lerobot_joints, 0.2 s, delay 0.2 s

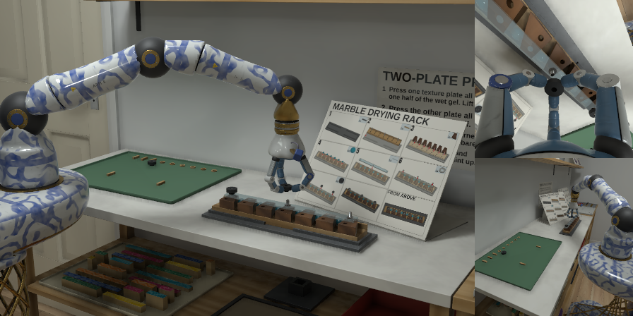R joints 54 61 -2 50 2 69 -163, 421 -514 92, 0 0 -100, -30 95 0, 25, tips 0 -20 132, 18 10 131, -18 10 132. Torso joints 532. Base. Camera -944 -1295 597, 80 54 -26, 56 -83 -1
{"j1.pos": 54.0, "j2.pos": 60.9, "j3.pos": -2.3, "j4.pos": 50.1, "j5.pos": 2.4, "j6.pos": 69.0, "j7.pos": -163.3, "grip.pos": 18, "thumb_x.pos": 0.0, "thumb_y.pos": -20.4, "thumb_z.pos": 131.6, "index_x.pos": 17.9, "index_y.pos": 10.2, "index_z.pos": 131.3, "middle_x.pos": -17.9, "middle_y.pos": 10.2, "middle_z.pos": 131.5, "t1.pos": 532.3, "forward.pos": 0.0, "left.pos": 0.0, "turn_left.pos": 0.0}

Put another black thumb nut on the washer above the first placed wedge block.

{"j1.pos": 54.0, "j2.pos": 60.9, "j3.pos": -2.4, "j4.pos": 50.0, "j5.pos": 2.4, "j6.pos": 68.9, "j7.pos": -163.3, "grip.pos": 7, "thumb_x.pos": 0.0, "thumb_y.pos": -19.3, "thumb_z.pos": 130.8, "index_x.pos": 15.3, "index_y.pos": 8.9, "index_z.pos": 129.8, "middle_x.pos": -15.2, "middle_y.pos": 8.6, "middle_z.pos": 129.9, "t1.pos": 532.3, "forward.pos": 0.0, "left.pos": -22.8, "turn_left.pos": 0.0}
